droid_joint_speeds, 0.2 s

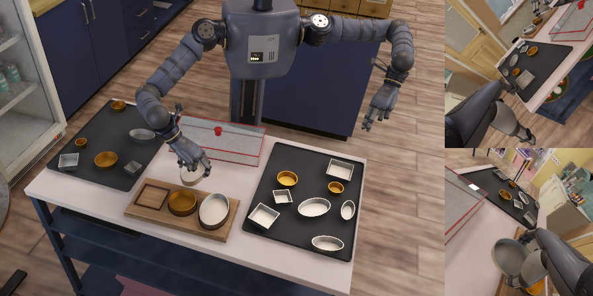R joints 46 47 -22 85 81 -88 -42, 570 -322 97, 0 0 -100, 51 86 0, 73, tips 15 3 125, 24 91 125, 6 91 125, -10 43 56, -22 42 51. L joints 64 87 -59 115 102 -60 -19, 453 340 149, 0 0 -100, -71 70 -1, 96, tips 15 9 124, 24 -103 125, 6 -103 125, -10 -40 66, -21 -39 59. Torso joints 638. Base. Camera 1493 -376 1039, -73 12 -68, 14 99 2

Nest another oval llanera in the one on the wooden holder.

[0.31, -0.25, -0.17, -0.41, -0.11, -0.04, -0.19, 0.40, 0.000, 0.000, 0.000, 0.000, 0.000, 0.000, 0.000, 0.000, 0.000, 0.000, 0.000, 0.000, 0.000, 0.000, 0.000, -0.04, -0.35, -0.05, -0.01, -0.48, 0.08, 0.52, 0.05, 0.004, -0.001, -0.005, -0.005, 0.010, 0.000, 0.000, 0.011, 0.000, 0.000, -0.005, 0.000, -0.001, 0.006, 0.002, 0.000, 0.000, 0.000, 0.00]
